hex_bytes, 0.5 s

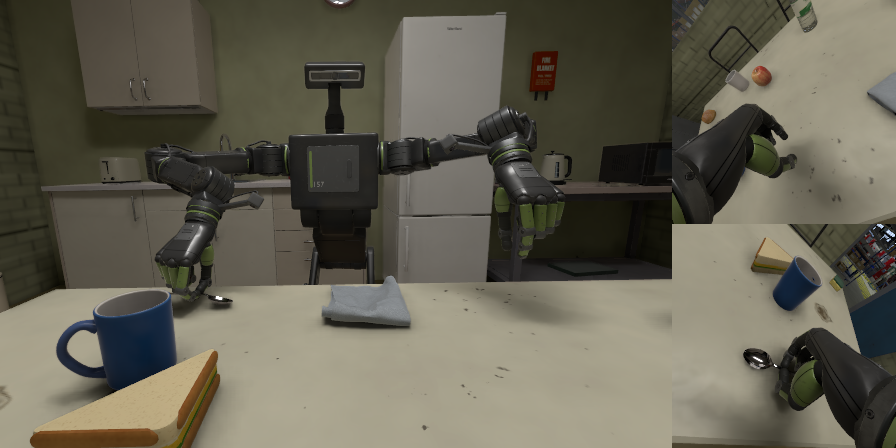R -256 226 510, 0 100 0, -20 0 -98, 0, tips 17 37 106, 20 52 107, 6 45 64, -10 42 57, -22 42 52. L 288 128 475, 0 100 0, 1 0 100, 15, tips 15 -26 124, 15 -68 126, 7 -44 75, -10 -41 66, -22 -39 59. Camera 989, 0 18 98, 100 2 0

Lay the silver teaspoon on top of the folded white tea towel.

8047FD7A3800800800FF58098128058008008008008008008008008008008008007FF800800800800800D88800800800800800800800800800800800800800800800
